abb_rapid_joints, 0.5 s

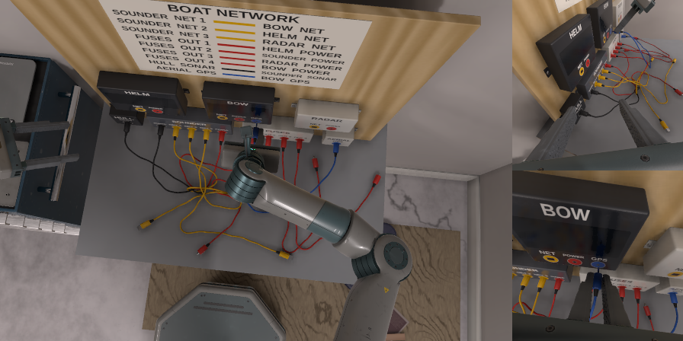R joints 66 23 -69 103 -147 91 68, 716 -76 222, 64 -1 -77, -1 -100 0, 15. L joints 73 72 -81 90 -48 51 -64, 631 379 266, 37 -72 -59, -89 -46 0, 77. Torso joints 828. Base. Camera 394 -110 1271, 21 2 -98, 11 -99 0
T_ROB_R: MoveAbsJ [65.5,23.3,-69.1,102.8,-147.1,91.2,68.3], vmax, fine, tool0;
T_ROB_R: g_MoveTo 15.5;
T_ROB_L: MoveAbsJ [73.1,71.9,-80.7,90.3,-47.9,50.8,-64.4], vmax, fine, tool0;
T_ROB_L: g_MoveTo 76.8;
Set_torso [827.9];
Set_base [0.0,0.0,0.0];

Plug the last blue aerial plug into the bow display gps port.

T_ROB_R: MoveAbsJ [66.5,21.9,-68.8,97.1,-146.3,88.3,65.4], vmax, fine, tool0;
T_ROB_R: g_MoveTo 0.0;
T_ROB_L: MoveAbsJ [73.1,71.6,-80.7,89.8,-47.9,51.0,-64.5], vmax, fine, tool0;
Set_base [0.0,-0.1,0.0];
